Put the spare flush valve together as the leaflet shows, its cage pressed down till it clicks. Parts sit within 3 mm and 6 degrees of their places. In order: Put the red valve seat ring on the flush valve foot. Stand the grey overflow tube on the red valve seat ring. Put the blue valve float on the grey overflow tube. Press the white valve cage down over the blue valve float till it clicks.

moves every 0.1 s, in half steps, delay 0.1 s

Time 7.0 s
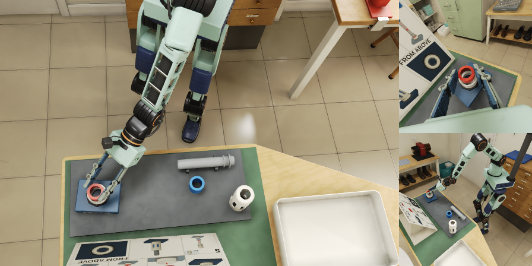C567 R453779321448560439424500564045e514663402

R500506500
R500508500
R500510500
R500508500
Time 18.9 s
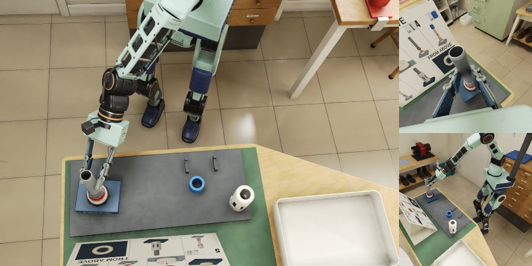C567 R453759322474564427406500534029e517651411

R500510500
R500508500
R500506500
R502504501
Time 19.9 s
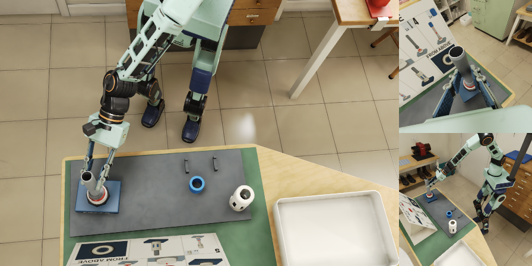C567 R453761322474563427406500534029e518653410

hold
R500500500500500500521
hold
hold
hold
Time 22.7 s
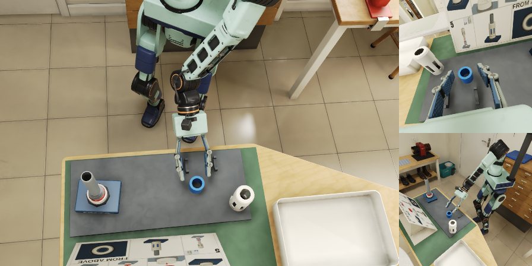C567 R525782336516557419402499480068e551665412

R503506499
hold
hold
hold
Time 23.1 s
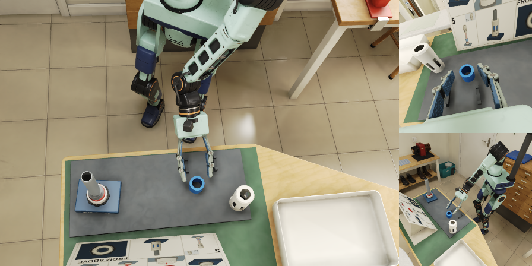C567 R527784336517557420402500479068e552667411

R499504497
R502512494
R502522489
R503528485
R504534483
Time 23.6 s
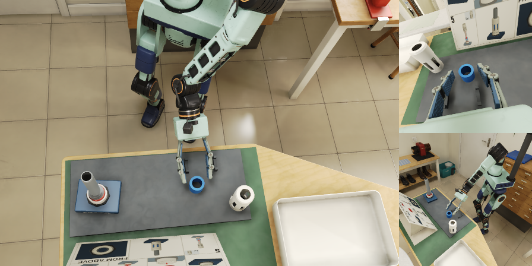C567 R527786334517557420402500479068e552669410

R505532486
R502524489
R500514493
R499506497
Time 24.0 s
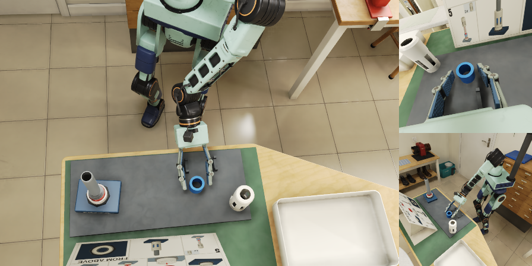C567 R528793331517557420402500479068e553676407

hold
R500500500500500500467
hold
hold
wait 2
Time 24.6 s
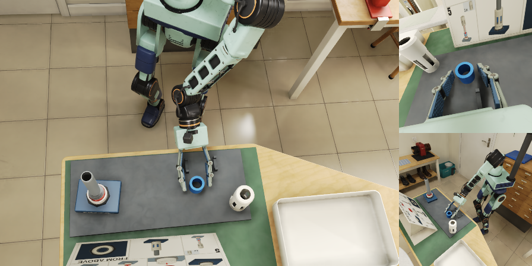C567 R527794331517557420402500479068e553677406

hold
hold
hold
hold
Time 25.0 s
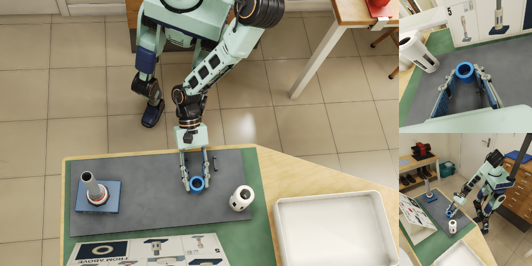C567 R527794331517557420402500479045e553677406

hold
R500488500
R500472500
R496450499500504500500
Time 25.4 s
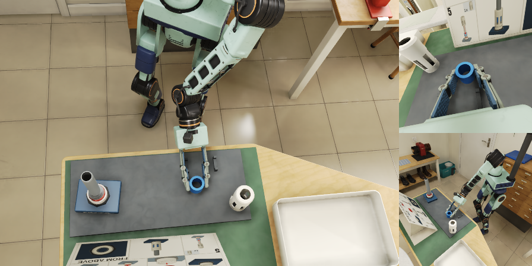C567 R527793331517557420402500479045e553676407

R488428497500508500500
R472414495500514500500
R456412494500520500500
R442418489500524500500
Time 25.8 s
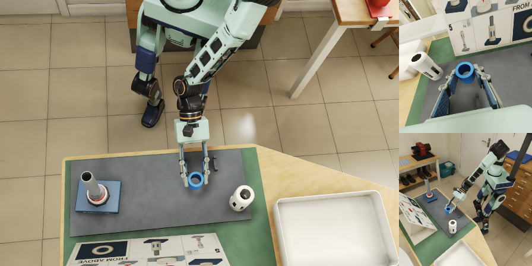C567 R524778330512557419401500485045e551662414

R433426488500524500500
R424432487500524500500
R419436488500522500500
R417440487500522500500
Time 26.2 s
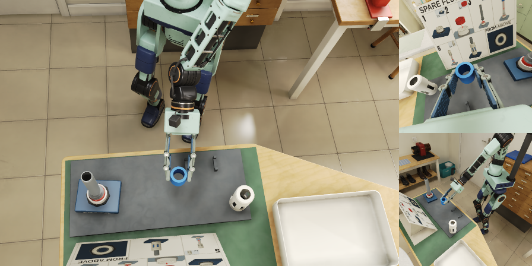C567 R512763329500557418400500500045e544649423

R414440485500524500500
R414444485500524500500
R414448487499522502500
R411450485499524502500
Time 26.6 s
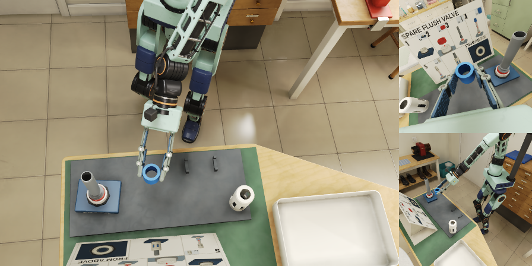C567 R491748326484558420402501520045e536641428

R409450484500524500500
R408454486500522500500
R407456487500522500500
R414466487499522502500
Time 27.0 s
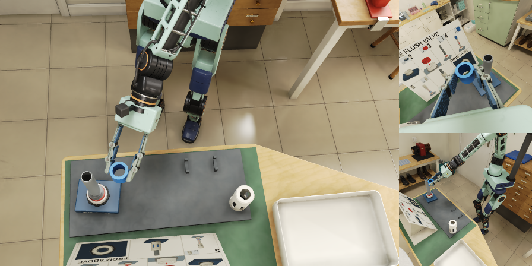C567 R471737323471558424407501536045e528638429

R426476488499518502500
R448492491499512502500
R469504496500508500500
R486508500
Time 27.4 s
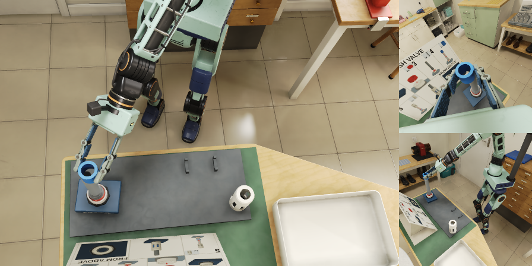C567 R454732321461558428412500548045e523639427

R497506501
hold
hold
hold
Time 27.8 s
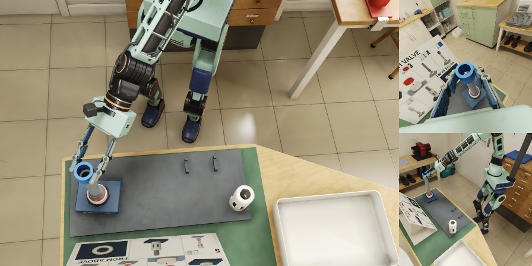C567 R453733321460558429413500549045e523640425

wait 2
R498506499
R498512499
R498516499
R500516500e503508488
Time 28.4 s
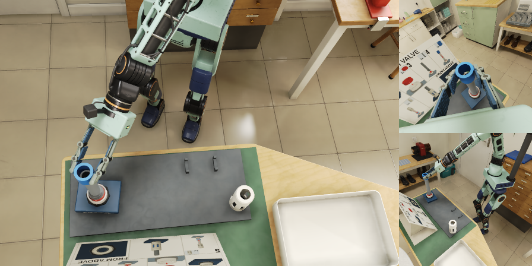C567 R452735320460558429413500549045e523640424

R499518502e503510488
R499522502e505512486
R500536500e509522477
R500552500e514534466
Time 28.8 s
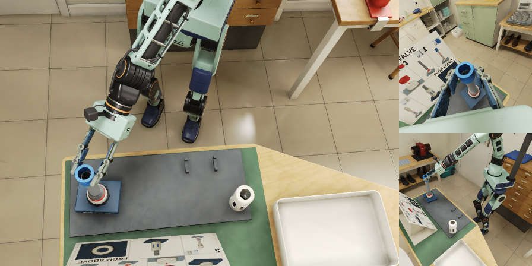C567 R452740320460557429413500549045e524643422

R500566500e518544456
R502572501e517550454
R502574501e516552455
R500574500e513556456
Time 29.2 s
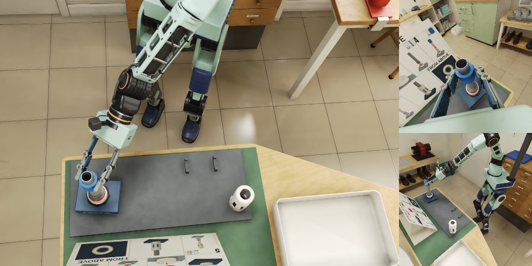C567 R453754320460558429413500549045e528651413

R501570498e513554460
R500564500e509552465
R499546502e507538476
R499532502e503526485
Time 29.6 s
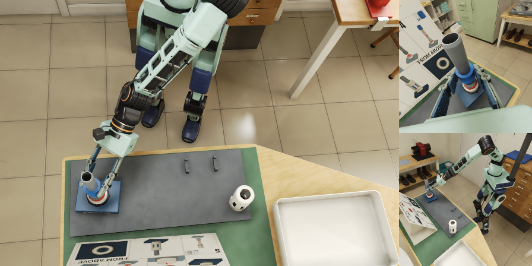C567 R453769320460558429413500549045e530663404

R500520500e501516491
R500514500e502510494
Re501504498
hold
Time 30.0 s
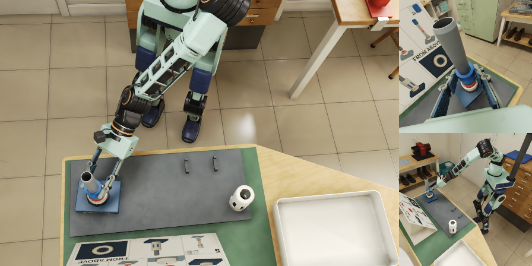C567 R452773320460557429413500549045e531668401

hold
hold
R502504501500500500521
hold
hold
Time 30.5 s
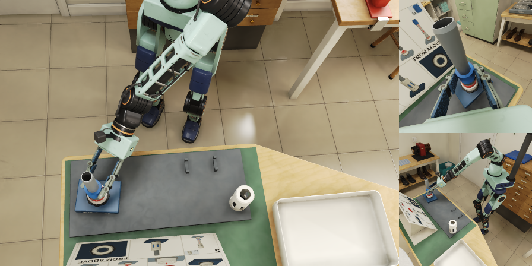C567 R453773320460557428413500549045e531668401

hold
hold
hold
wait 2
R506494509500500500513
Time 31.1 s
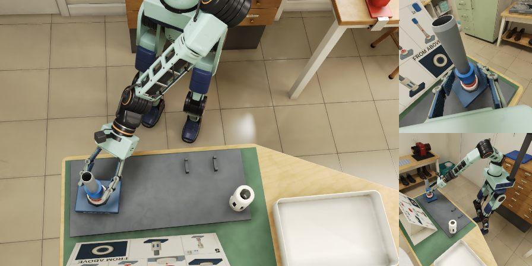C567 R453773320460557429413500549066e531669401

R517490521
R541484535500494500500
R567480541500486500500e528462534
R587484533500480500500e531464536
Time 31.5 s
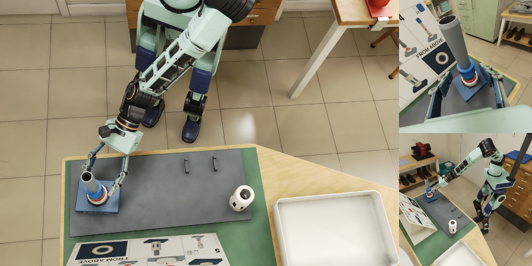C567 R456772323460557428413500549079e534665404

R603490519500476500500e536472536
R611494508500474500500e535480534
R613496505500474500500e535484531
R610500502500474500500e532488527
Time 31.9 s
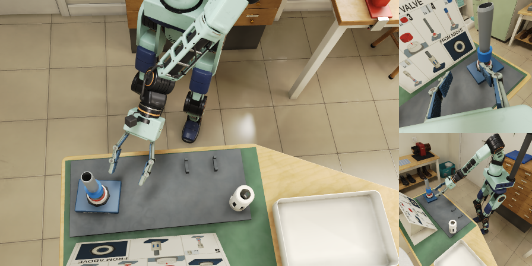C567 R479769329474557422405500532079e542659412

R609502499498472499500e529492525
R609502499498472499500e527494524
R612500499498474499500e527494524
R611502501500474500500
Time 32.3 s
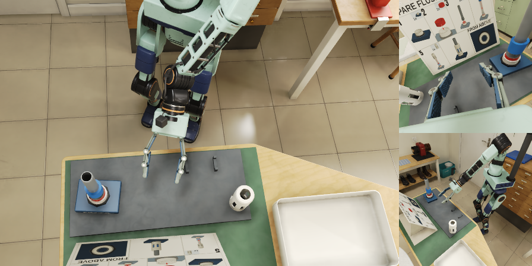C567 R500769330488556418401500515079e549657418

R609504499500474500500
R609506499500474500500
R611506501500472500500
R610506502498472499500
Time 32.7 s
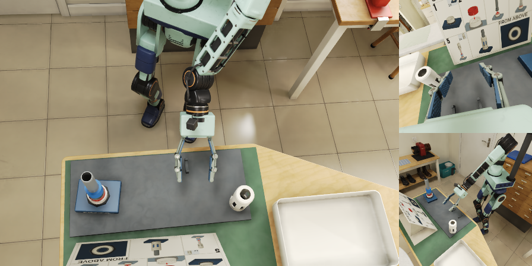C567 R528769329505556417400500493079e556657423

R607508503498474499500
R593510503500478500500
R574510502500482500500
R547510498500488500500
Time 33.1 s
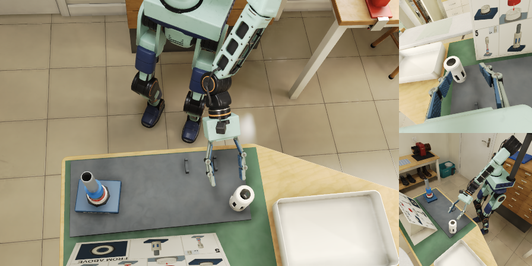C567 R551771330521556420403499475079e561658426

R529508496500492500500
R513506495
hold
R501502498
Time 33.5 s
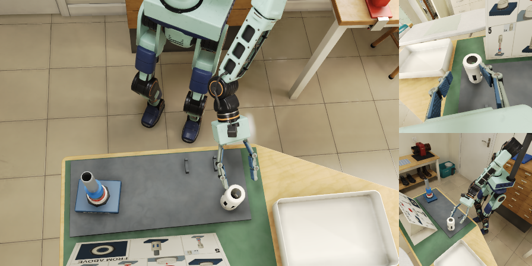C567 R558772329526556421405499469079e563660426

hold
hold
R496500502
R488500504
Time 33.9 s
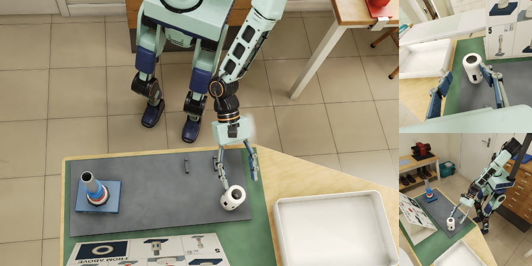C567 R558773329526556421405499469079e563660426

R477500499
R470502494
R476504493
R486504493
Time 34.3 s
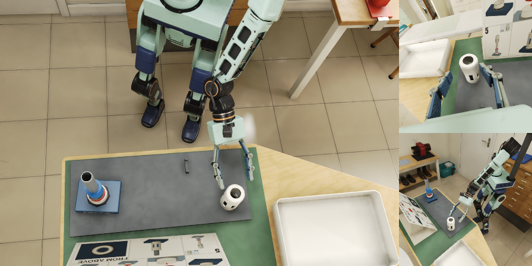C567 R554773329526556421405499469079e561660424

R492502494
hold
R498500499
hold
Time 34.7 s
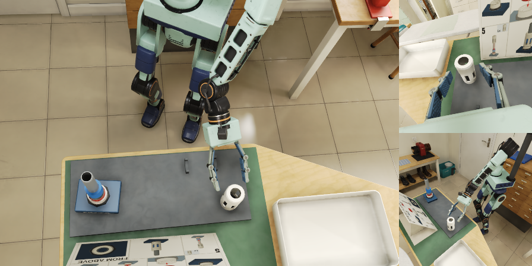C567 R551773328526556421405499469079e560661422

hold
R503504492
R506510485
R509516472
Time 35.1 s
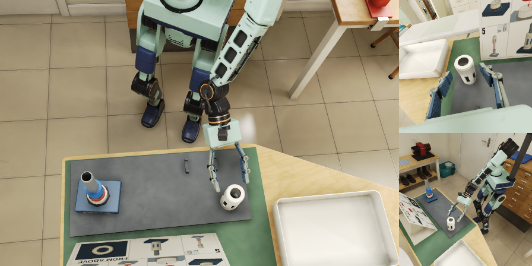C567 R552774326526556421405499468079e560661422

R512518465499500497500
R510516471
R505512482500500500500
R503504492
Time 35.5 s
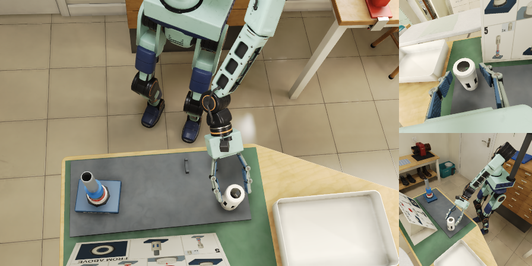C567 R554777320527555421405500468079e560666418

hold
hold
R500500500500500500466
hold
hold
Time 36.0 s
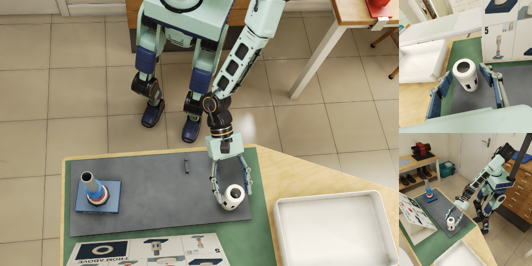C567 R554778319526555421405500468077e560667418

hold
hold
hold
hold
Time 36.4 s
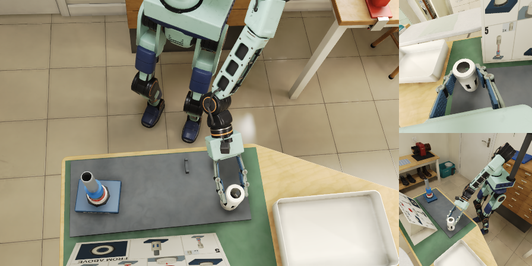C567 R554778319526555421405500468055e560667418

hold
R500486500
R496470499500502500500e483472510
R479448498500508500500
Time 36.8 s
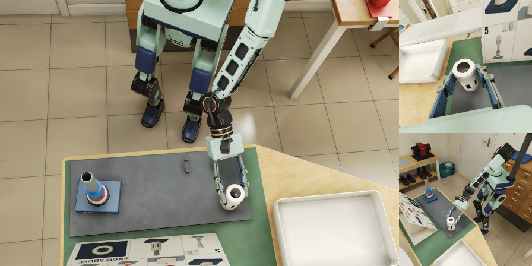C567 R554777319526555421405500468055e560666418

R461430500500514500500
R441424501500518500500
R427426501500520500500
R418432500500522500500
